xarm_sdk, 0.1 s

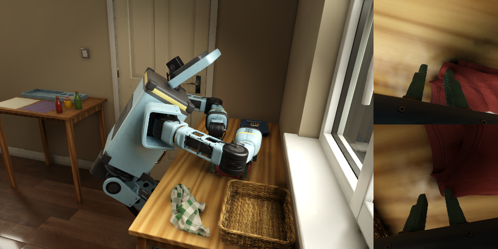R 467 -246 809, -3 -7 -100, 39 92 -7, 29. L 320 -180 808, -3 -7 -100, 41 91 -7, 29. Base. Camera -9 -1326 1508, 15 92 -37, 99 -15 3
right.set_servo_cartesian([467.0, -246.1, 809.2, -175.7, -0.2, 157.3])
right.set_gripper_position(223)
left.set_servo_cartesian([320.5, -180.2, 807.9, -175.7, -0.1, 155.6])
left.set_gripper_position(222)
base.move(0.0, 0.0, 0.0)

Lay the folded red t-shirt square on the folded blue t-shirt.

right.set_servo_cartesian([466.8, -250.0, 827.1, -174.0, 0.1, 157.3])
left.set_servo_cartesian([319.6, -183.5, 823.8, -174.6, 0.0, 155.6])
base.move(0.1, 0.1, 0.0)
